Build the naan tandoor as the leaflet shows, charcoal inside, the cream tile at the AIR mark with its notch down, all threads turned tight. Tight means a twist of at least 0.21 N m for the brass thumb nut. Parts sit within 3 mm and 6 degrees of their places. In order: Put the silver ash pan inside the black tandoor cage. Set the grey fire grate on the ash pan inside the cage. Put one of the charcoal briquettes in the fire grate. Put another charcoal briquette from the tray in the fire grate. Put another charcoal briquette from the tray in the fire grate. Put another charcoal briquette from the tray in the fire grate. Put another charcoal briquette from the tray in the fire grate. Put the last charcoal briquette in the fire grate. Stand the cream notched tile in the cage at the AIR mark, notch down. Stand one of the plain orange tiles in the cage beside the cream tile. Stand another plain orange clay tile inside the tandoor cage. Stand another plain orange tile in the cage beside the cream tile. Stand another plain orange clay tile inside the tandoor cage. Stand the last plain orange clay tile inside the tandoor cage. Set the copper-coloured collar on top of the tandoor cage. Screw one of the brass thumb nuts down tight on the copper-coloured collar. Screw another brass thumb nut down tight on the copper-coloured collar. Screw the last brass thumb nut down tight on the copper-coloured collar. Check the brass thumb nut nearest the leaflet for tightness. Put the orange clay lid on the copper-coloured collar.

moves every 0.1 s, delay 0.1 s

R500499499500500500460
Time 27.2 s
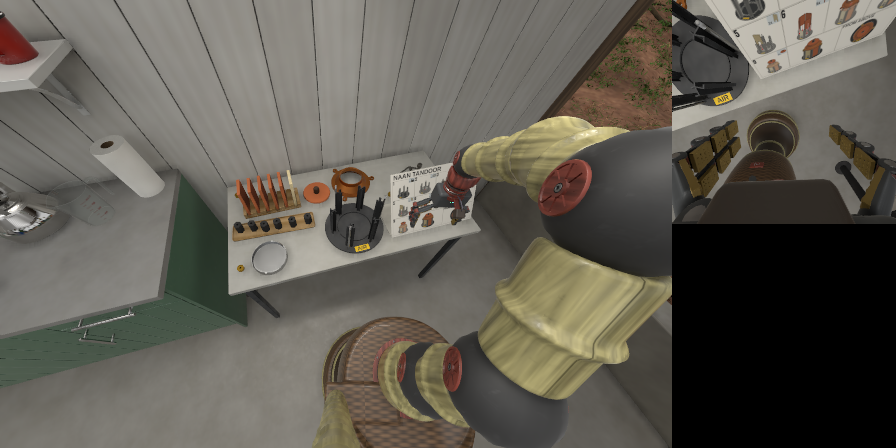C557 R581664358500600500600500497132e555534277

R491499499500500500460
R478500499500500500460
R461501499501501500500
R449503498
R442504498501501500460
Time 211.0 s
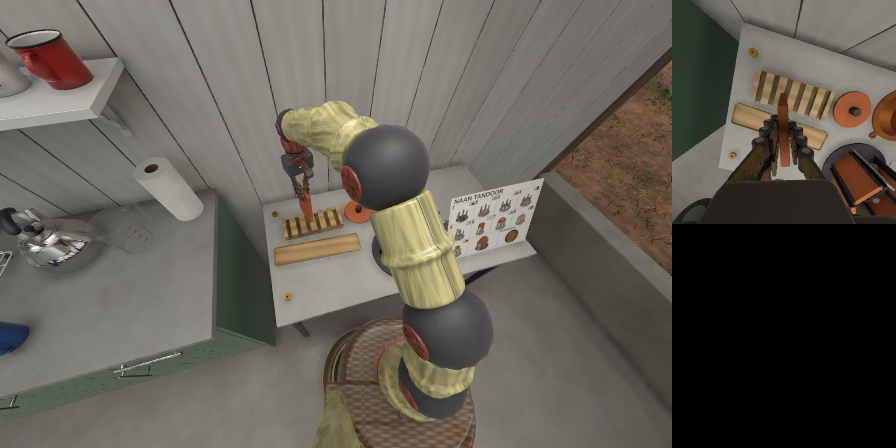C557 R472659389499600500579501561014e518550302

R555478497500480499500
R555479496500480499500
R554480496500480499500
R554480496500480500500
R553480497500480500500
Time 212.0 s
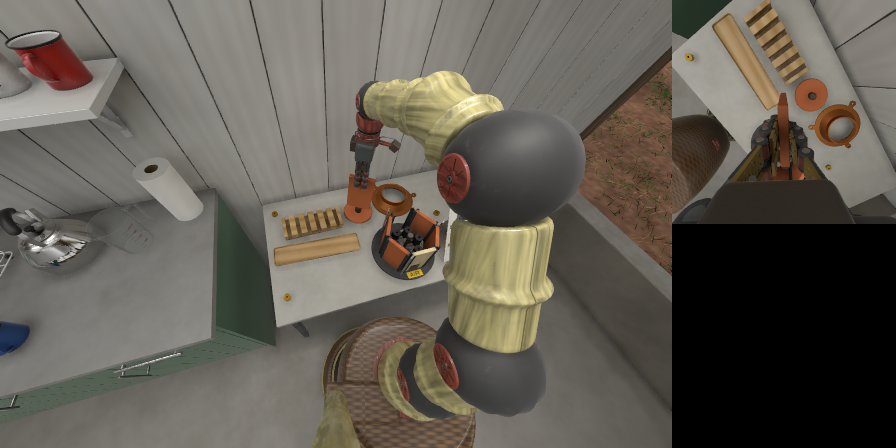C557 R525641387500600500521500598014e540537288

R556480496500481499500
R557481497500482500500
R557484497500482499500
R558489497500483499500
R556497497501484499500
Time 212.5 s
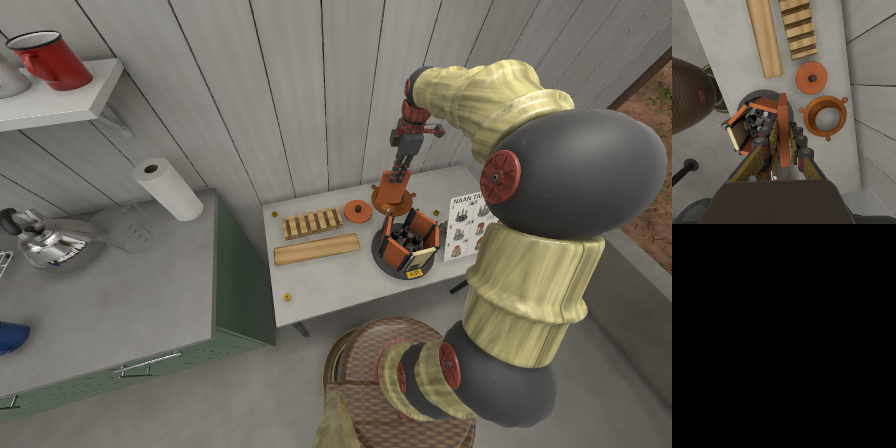C557 R553634385500600500489500599014e548535285

R545514497501487500500
R531529497500489499500
R515534498
R505527500500498499500
R500514499
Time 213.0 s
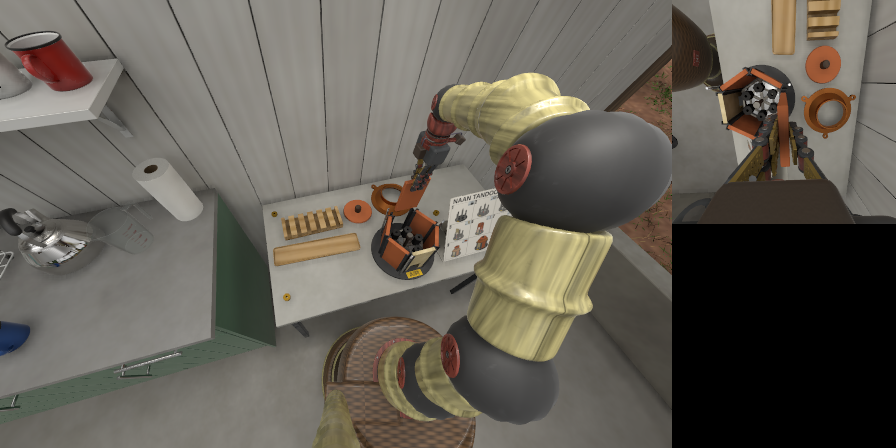C557 R567646385500600500474500597014e552538288

hold
hold
hold
hold
R499498500
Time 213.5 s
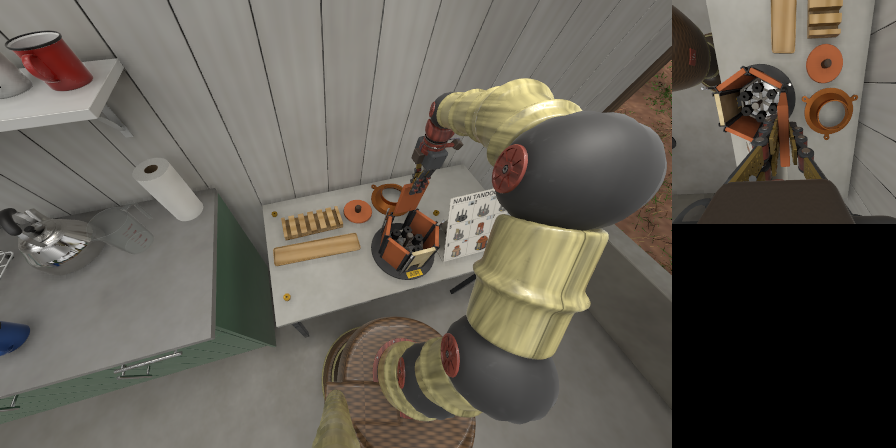C557 R567648385500600500474500597014e552538288

R499498500
hold
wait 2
R500498499
R499500499500499500500
R499501499
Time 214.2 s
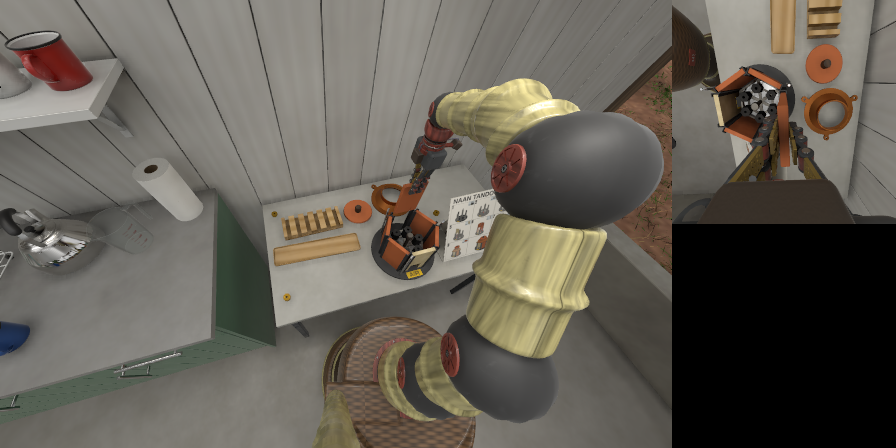C557 R566648385500600500474500597014e552538289

R499502498
R500502498
R500502498
R501502499
R501502499
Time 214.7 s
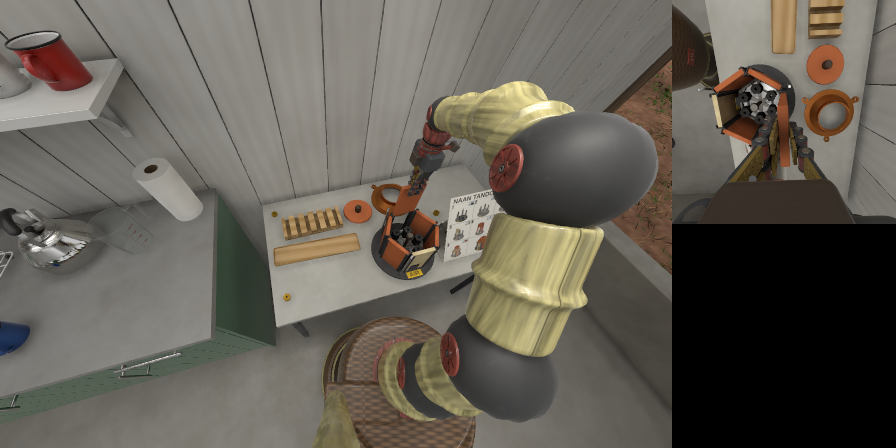C557 R566651385500600500473500596014e552539289

R501501499
hold
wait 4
R500497498
hold
hold
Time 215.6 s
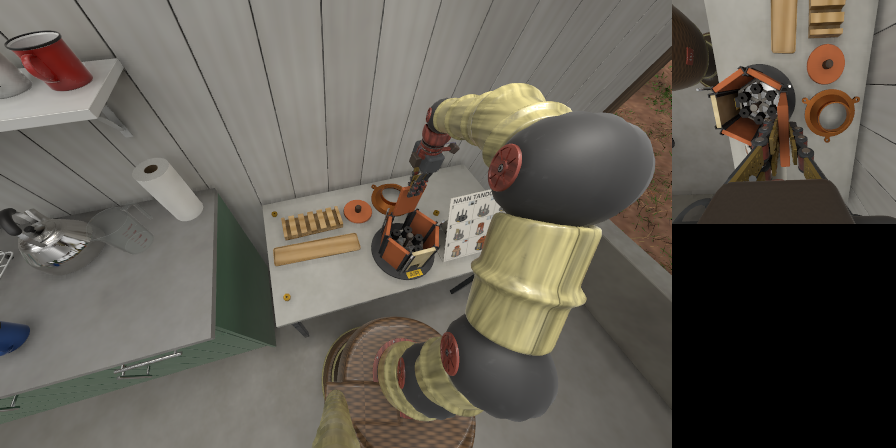C557 R566651385500600500473500596014e552539289

hold
R501510499
R501523499
R500536498
R500540499
R499543498
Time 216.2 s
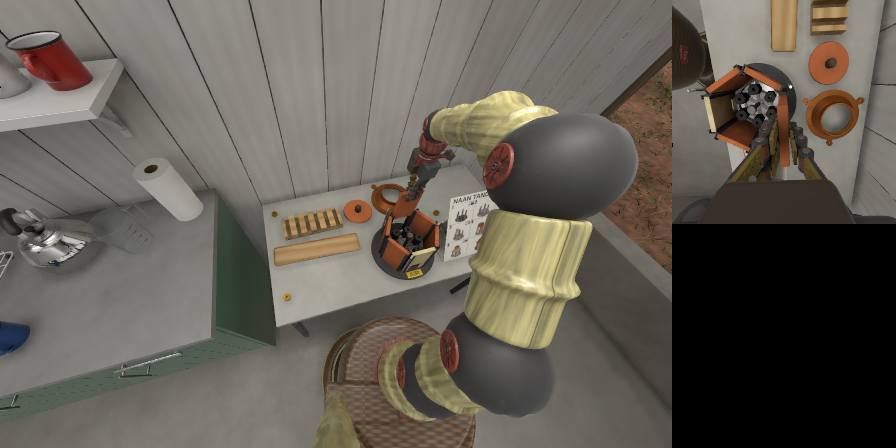C557 R566662385500600500473500596014e553543295

R500544498
R500543498
R500542498
R500535498
R500525499
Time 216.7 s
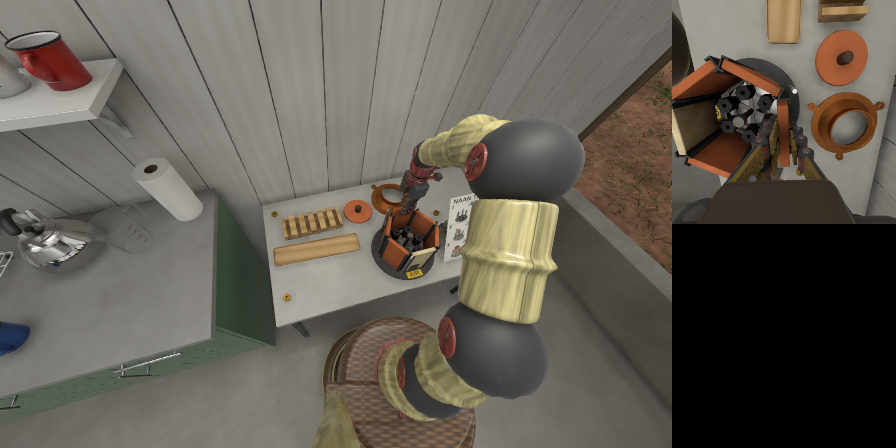C557 R565685384500600500474500596014e554550304

R500511499
hold
R500498498
hold
hold
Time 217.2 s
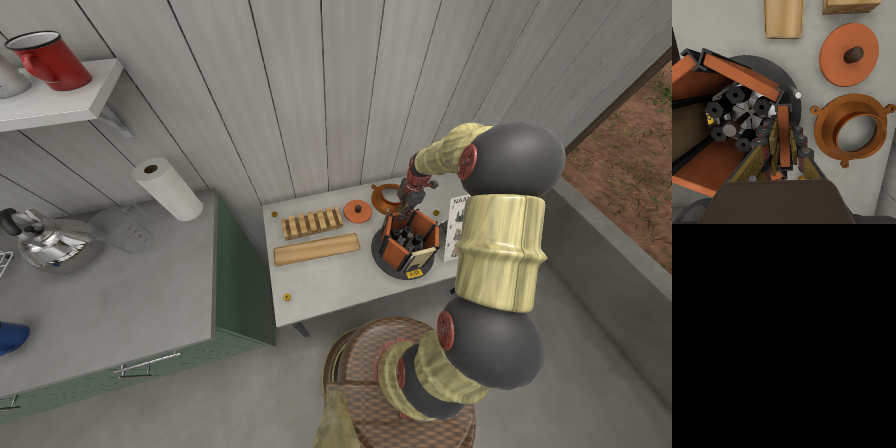C557 R565690384500600500474500596014e554552306

R500499499500500500515
hold
hold
hold
hold
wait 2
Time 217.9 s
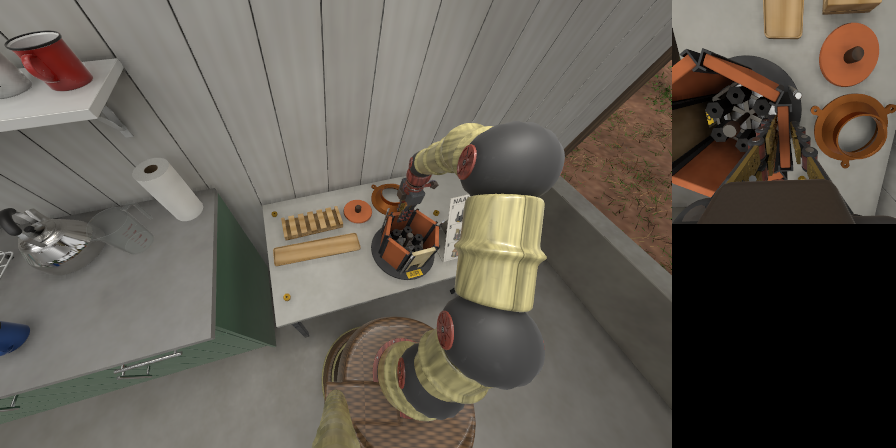C557 R565691385500600500474500596028e554552306

hold
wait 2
R501488499
R501475499500500500540
R501459500501500500540
R501455504500501500540
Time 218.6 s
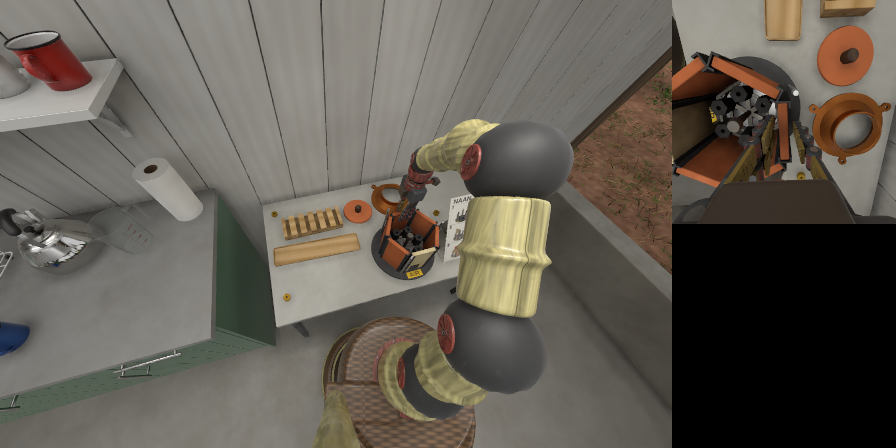C557 R565682384500600501474499596029e554548302

R503465521500503500540
R505484540499505500540
R507502552499506500540
R507512555500506500540
R507515552501507500540
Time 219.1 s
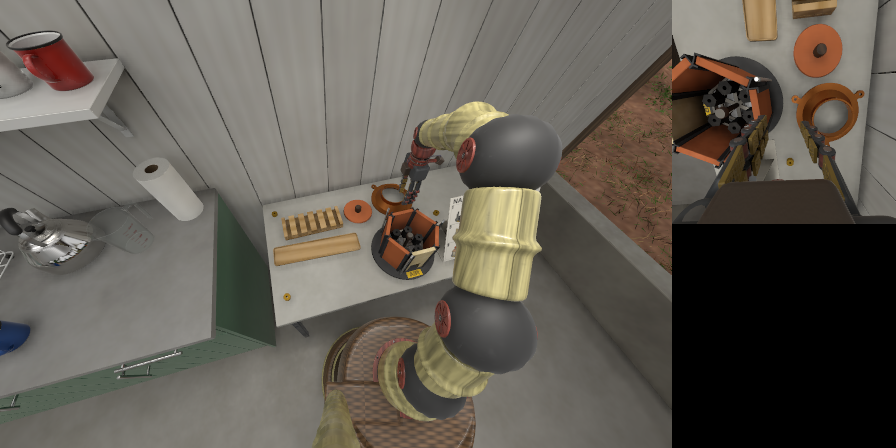C557 R568676403500600499481501598062e555554313

R506517549501507500540
R506521547501508501540
R506527546501508501540
R506534541501507500540
R505540535501506500534
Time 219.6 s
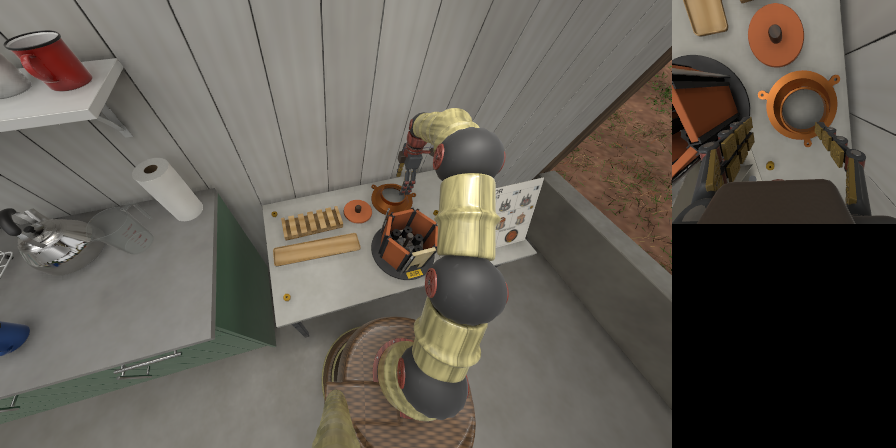C557 R571688427499600499494501600107e558574333

R503545525502506500500
R502545516502506500500
R501538507
R500528502501502500500
R500515499
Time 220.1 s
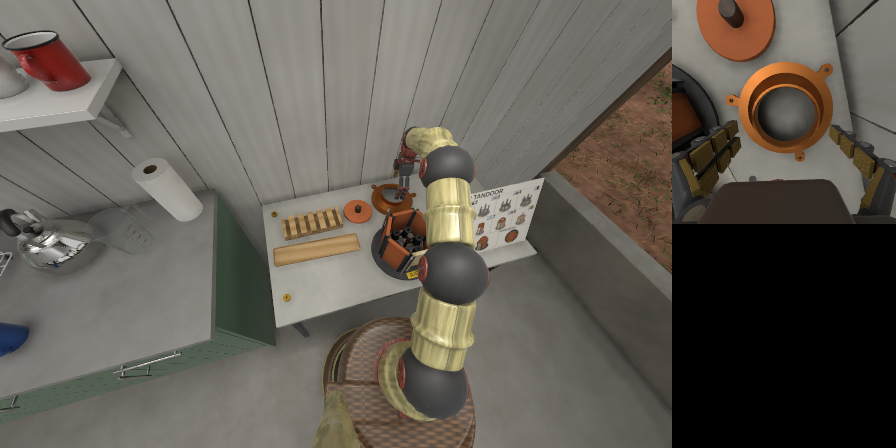C557 R571708435499600499502501600132e559590342

hold
hold
hold
hold
R499505501
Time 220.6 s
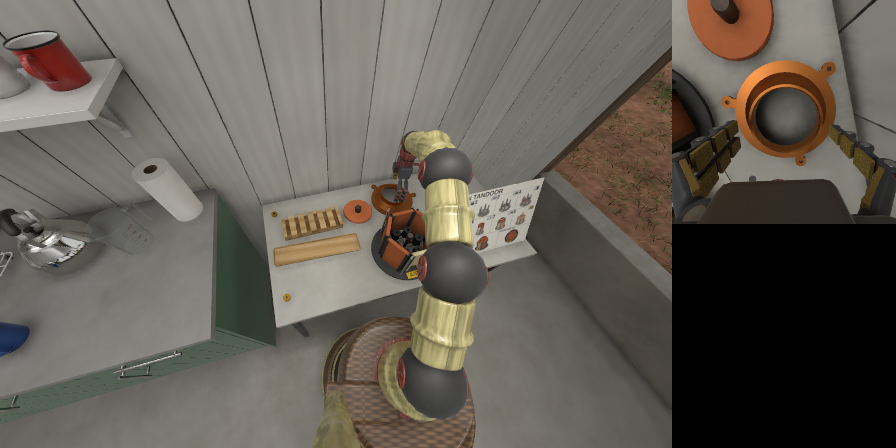C557 R572710435499600500502500600132e560591342

R497512502
R496519501501500499500
R498521500
R499518499
R500514499
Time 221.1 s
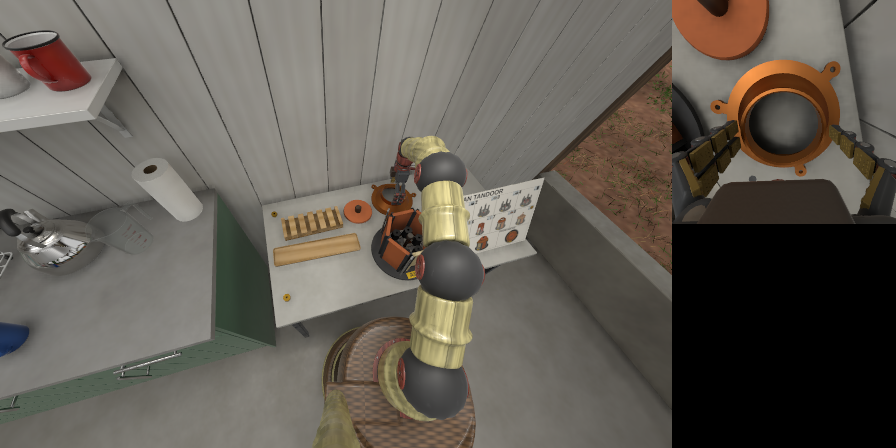C557 R571719436500600500502500600132e559596344

R500506499
hold
R500498499
R500498499500500500482
hold
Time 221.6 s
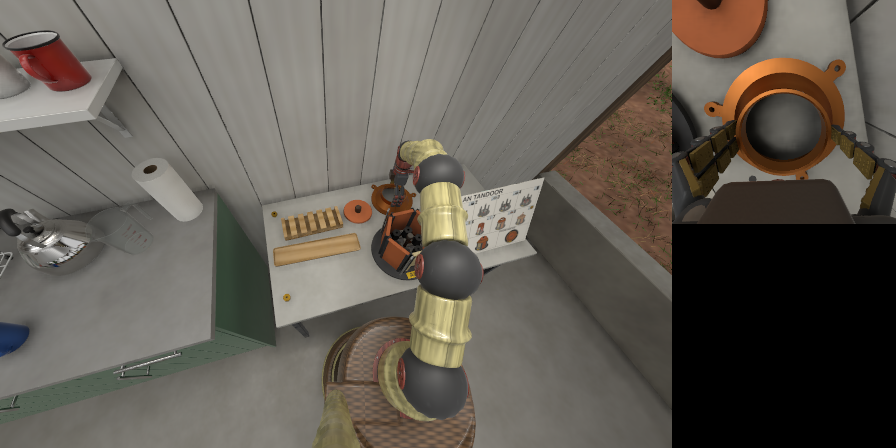C557 R570721436500600501502499600132e559598345

hold
hold
hold
hold
hold
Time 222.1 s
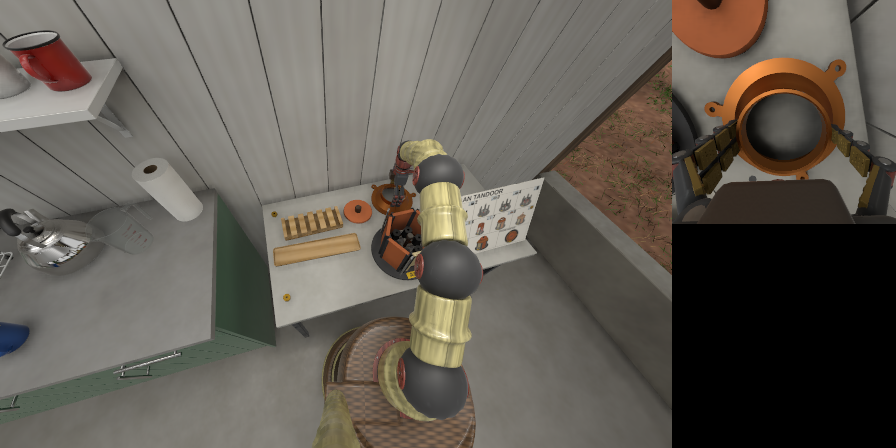C557 R570721436500600500502500600127e559598345

hold
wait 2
R500486499
R500472498
R500454499
R500441496
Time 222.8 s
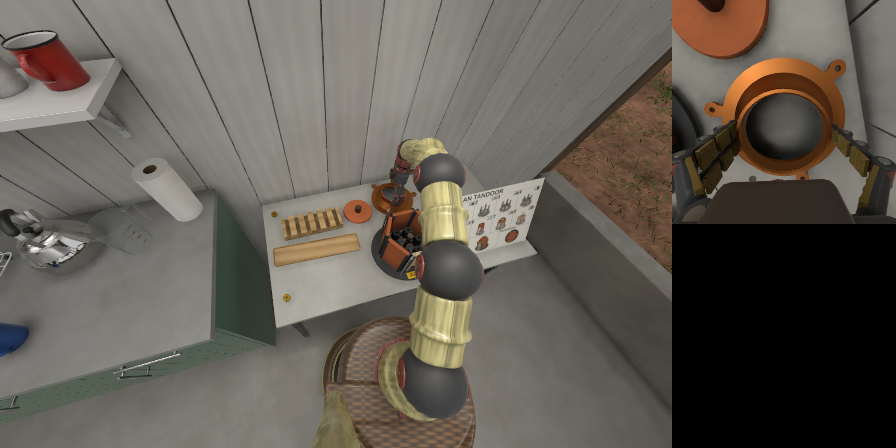C557 R570716435500600500502500600127e559592342

R501437494500499500500
R501437491
R501440486
R501442481
R502445474
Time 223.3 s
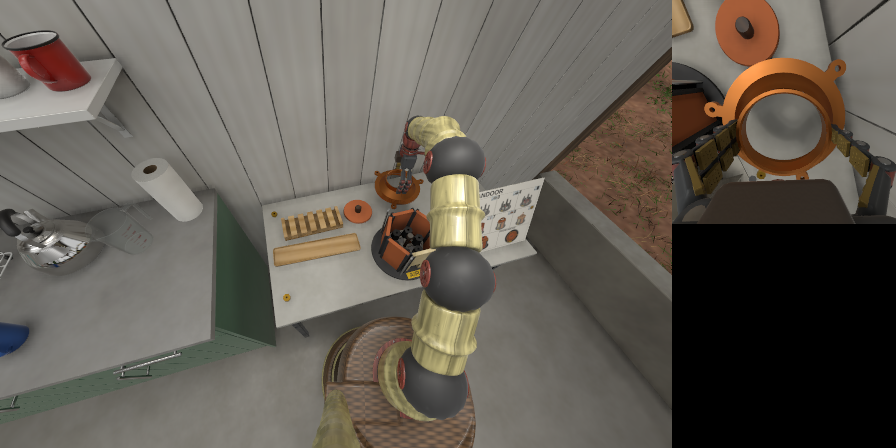C557 R570687431500600500501500600127e558574332

R502450466
R502458458
R503466452
R503473448
R503478449499499501500
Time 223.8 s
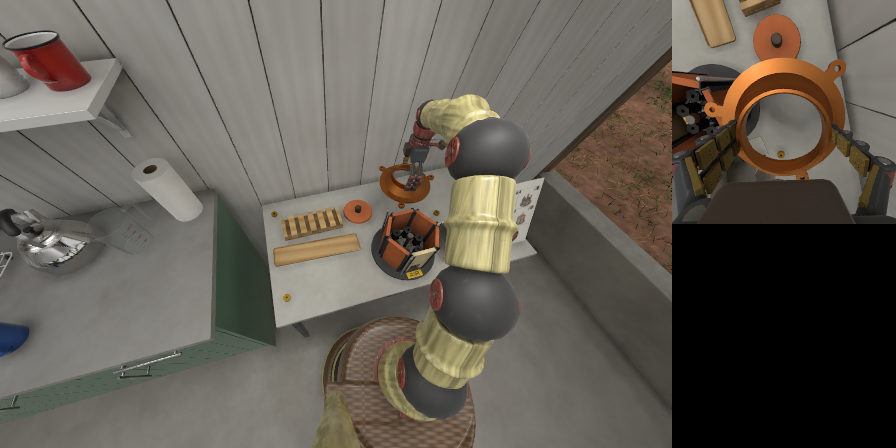C557 R571668412500600501501499600127e557554313

R502488458
R501497470
R501501484
hold
hold
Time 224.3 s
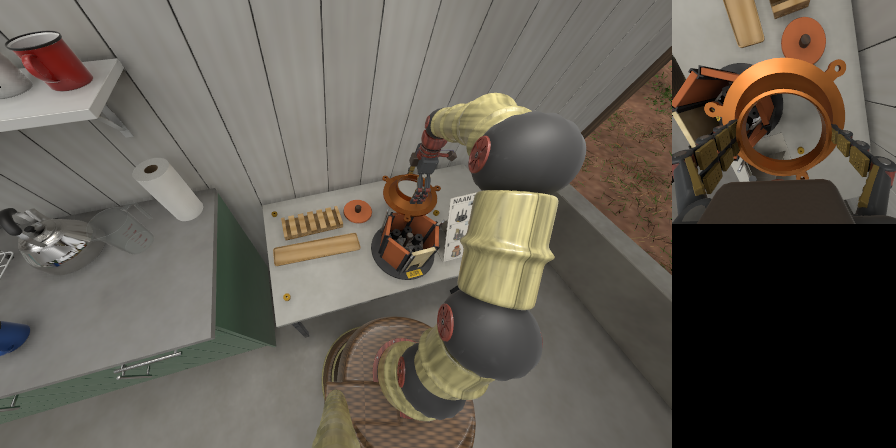C557 R572665397499600500500500600127e556548305

hold
R500496498
hold
R500497497
R500497488
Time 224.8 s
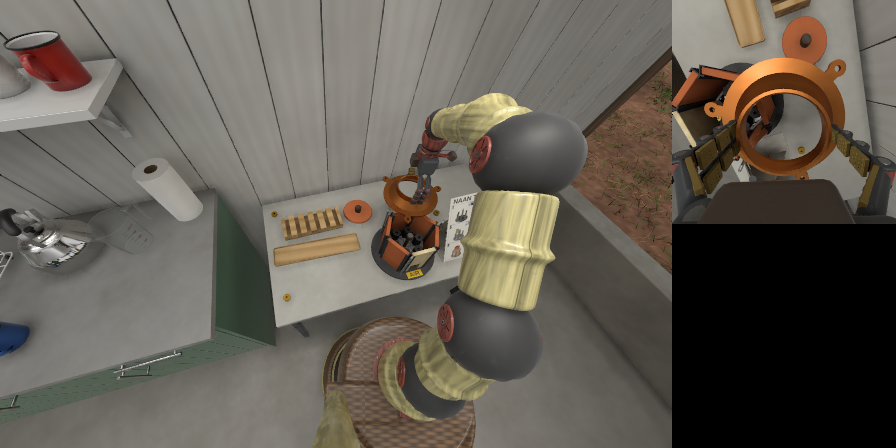C557 R572665397499600500500500600127e556548304

R500497477
R500496465
R500496458500500499500
R500497455
R500498455
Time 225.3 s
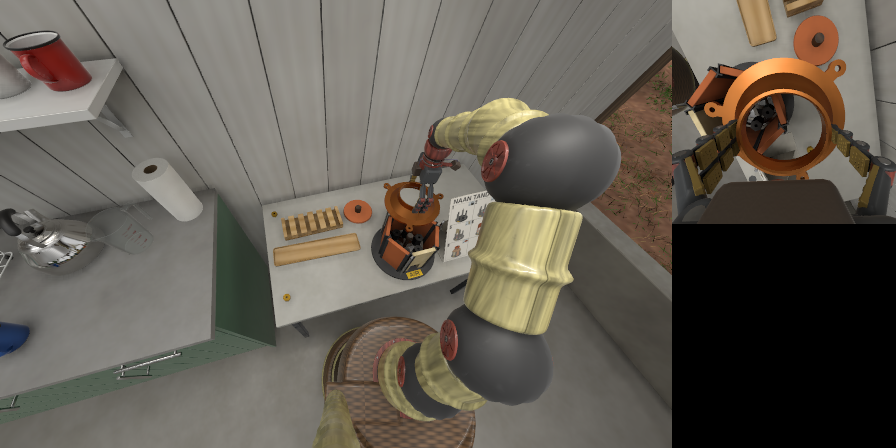C557 R572666383500600501500499600127e555542291

R500498456
R500499458
R500501467
R500504478
R500503490
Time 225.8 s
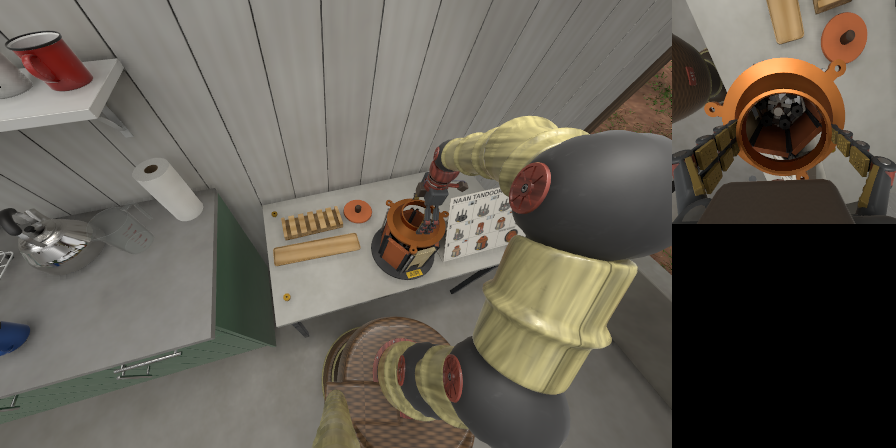C557 R572667364500600501500499600127e553538280

R500500497
hold
hold
hold
hold
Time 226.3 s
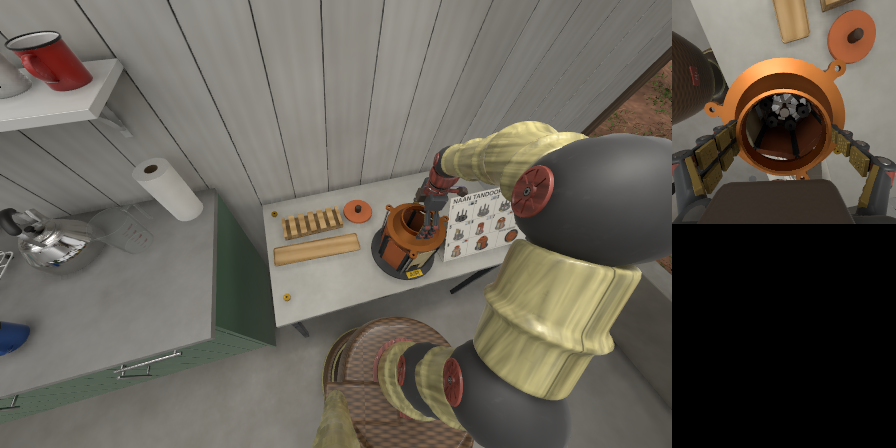C557 R572669363500600500500500600127e553538279

hold
R500499499
R500501499
R500502499
R500501499
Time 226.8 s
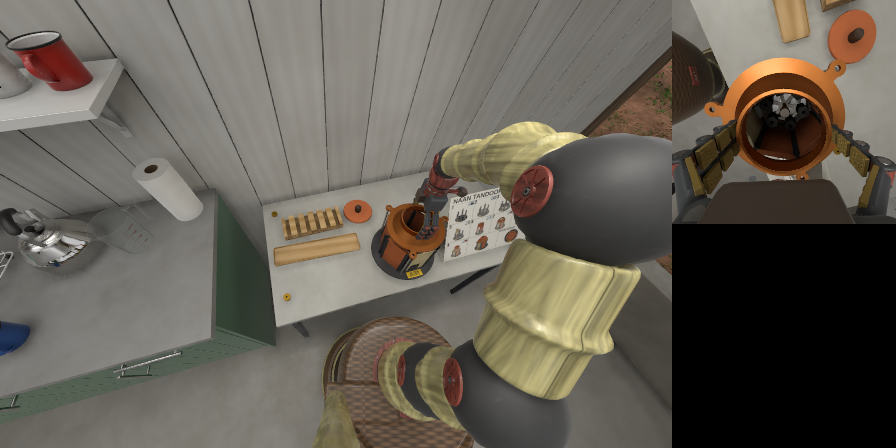C557 R572670363500600500500500600127e553538280

R500502499
R500502499
R500502499
R500502499
R500502499
